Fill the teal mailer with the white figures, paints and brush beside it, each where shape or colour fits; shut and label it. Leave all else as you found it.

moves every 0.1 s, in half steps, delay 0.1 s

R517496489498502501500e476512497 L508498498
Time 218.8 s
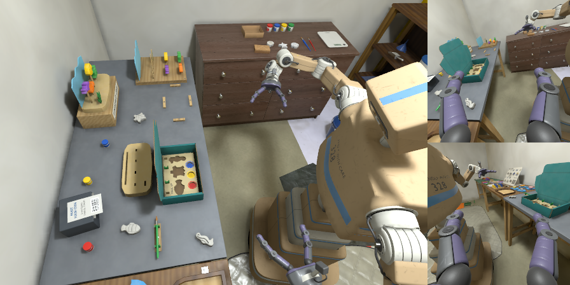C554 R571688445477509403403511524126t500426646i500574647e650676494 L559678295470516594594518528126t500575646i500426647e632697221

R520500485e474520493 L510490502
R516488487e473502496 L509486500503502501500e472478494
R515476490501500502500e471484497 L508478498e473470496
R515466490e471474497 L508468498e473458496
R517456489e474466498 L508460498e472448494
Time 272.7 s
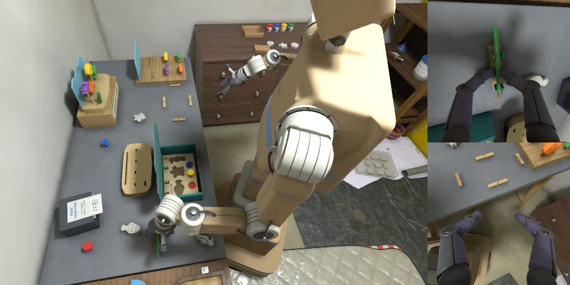C554 R518704478438577516526500597060t500461646i500538647e621659477 L463730307475597495405474483010t500510647i500483647e544672303

Lt500493496i500517494
Lt500490495i500520492
hold
hold
hold
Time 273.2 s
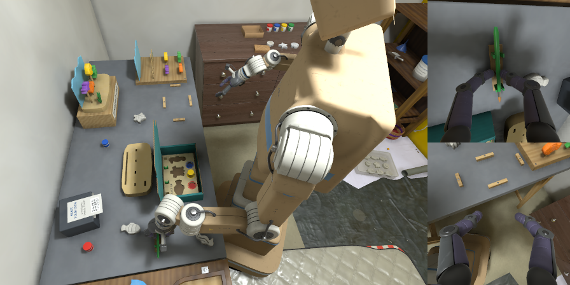C554 R518704478438577516526500597060t500461646i500538647e621659477 L463730307475597495405475483009t500509646i500484647e544672303

hold
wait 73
L500480500
L502462499
L514450502500500504500i500514495
L527446509499500507500i500513495
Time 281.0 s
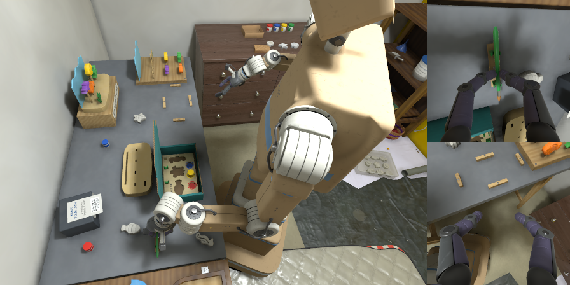C554 R518704478438577517526500597060t500461646i500538647e621659477 L463725307474596495405474483003t500508645i500489645e544672305

L544448520497500513500t500491496
L551456534496500518500
L547466552498500521500
L543474570499500521500
L534482588500502518500
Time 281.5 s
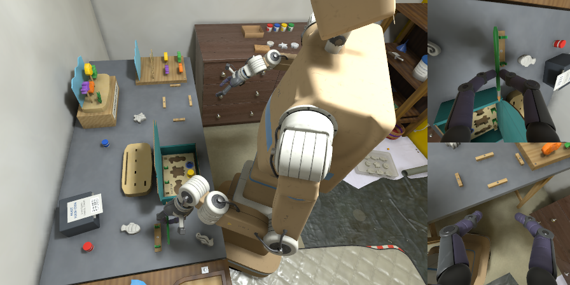C554 R518704479438576516526500597060t500461646i500538647e621659477 L473713316460591493410459484003t500508645i500489646e556670293

L525488597501502515500
L513492599500500513500
L501492603498500510500
L493494605499500512500
L485498602499500512500
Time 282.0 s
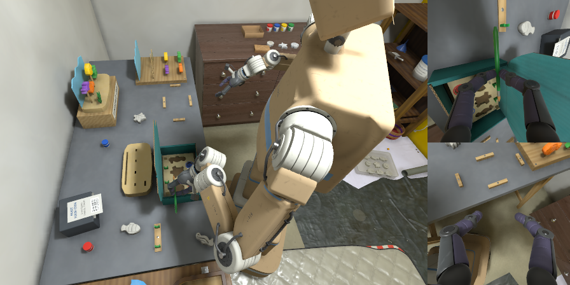C554 R518704478438577517526500597060t500461646i500538647e621659477 L476709343447584491417446485003t500508645i500489646e524662281

L476504589497500513500
L474508576497500513500
L476510558499500512500
L478508545500500509500
L483506533498502505500
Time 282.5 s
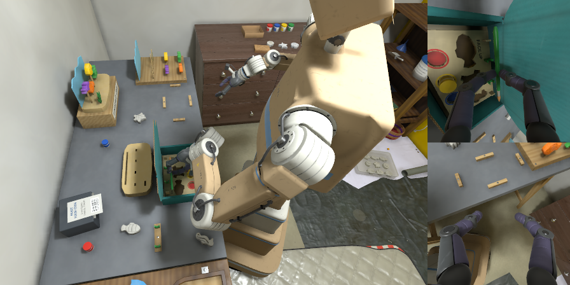C554 R518704479438577516526500597060t500461646i500538647e621659477 L470711364437577489424436486003t500508645i500489646e508660303

L488504524498502505500
L493502513
L495500507501500502500
L499500503
hold
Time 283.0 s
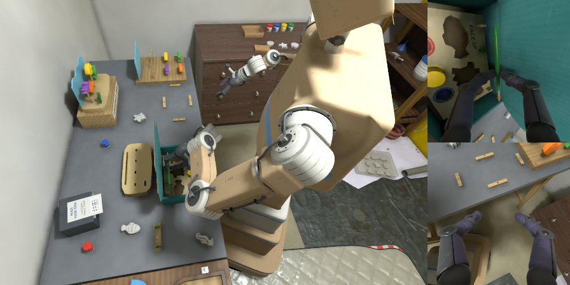C554 R518704479438577516526500597060t500461646i500538647e621659477 L467713369434574488427433487003t500508645i500489646e504657311

L502498499
hold
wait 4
L502498495
hold
hold
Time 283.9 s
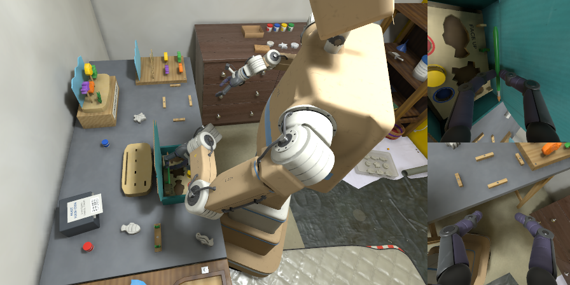C554 R518704479438577516526500597060t500461646i500538647e621659477 L467713369434575488426433487003t500508645i500489646e504657311

hold
L496512497
L492526497
L489534497
L488538495
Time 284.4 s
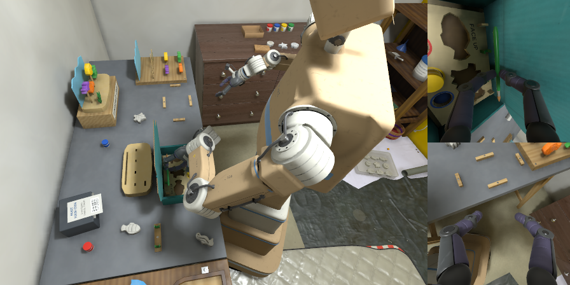C554 R518704479438577516526500597060t500461646i500538647e621659477 L466717369434574488427433487003t500508645i500489646e503656311

L490534494
L493528495
L495520498
L499516498
L501512497
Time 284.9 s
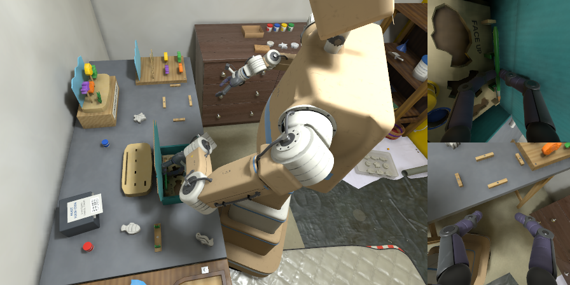C554 R518704479438577516526500597060t500461646i500538647e621659477 L463725368434575488427433487003t500508645i500489646e500654314

L501508497t500493497i500510496
L504502498t500498499i500504499
L506498499t500501500i500498500
Lt500503500i500496500
hold
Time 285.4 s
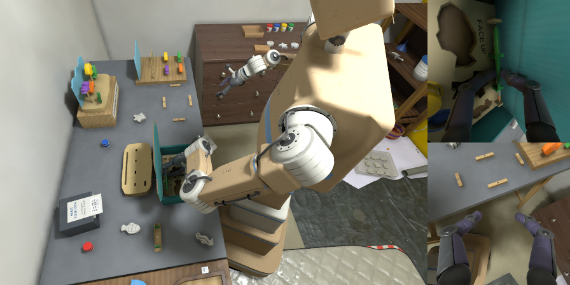C554 R518704479438577516526500597060t500461646i500538647e621659477 L464727368435575488426433487005t500510646i500489646e500654315

hold
hold
Li500496501
hold
Li500495502
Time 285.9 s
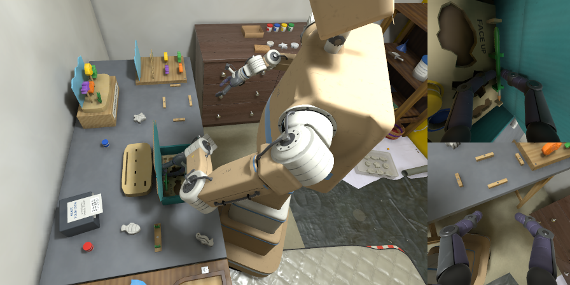C554 R518704479438577516526500597060t500461646i500538647e621659477 L464727368435575488426433487007t500512645i500488645e500654315

L504492498
L511476499i500494502
L519458497t500502500i500497501
L527444486497500499500t500503500i500501500
L532440470495504498500
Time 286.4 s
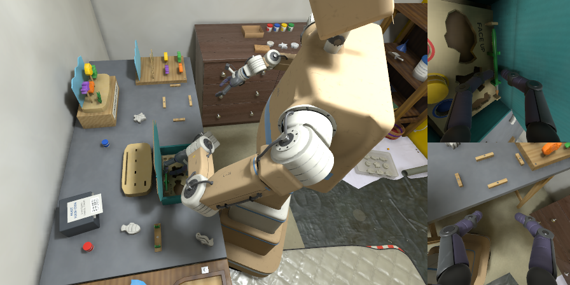C554 R518704479438577516526500597060t500461646i500538647e621659477 L467721368435575488426434487013t500512645i500483647e502655313

L537446445492508497500t500503501
L540454425489512497500
L537464409487514496500
L529476399485514497500e528492405
L519488393484514495500e519476402
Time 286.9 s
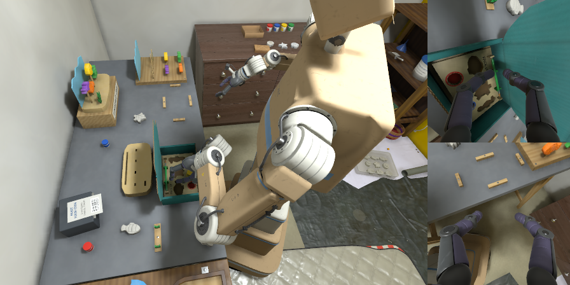C554 R518704478438576516526500597060t500461646i500538647e621659477 L476709351437577488423436501014t500516646i500485647e511660295

L507498391484516495500e516462400
L493504394486514494500e511450407
L481508393486514494500e503438413
L468508398488514495500
L453506405488514495500
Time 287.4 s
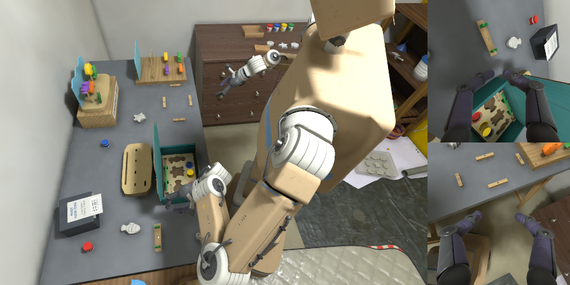C554 R518704478438576516526500597060t500461646i500538647e621659477 L475710322439578487421442520014t500516646i500485647e514649269

L443502410488514495500e466408457
L437500413490512494500e469406462
L440498409490512494500
L447498406487514493500
L467496409486518494500
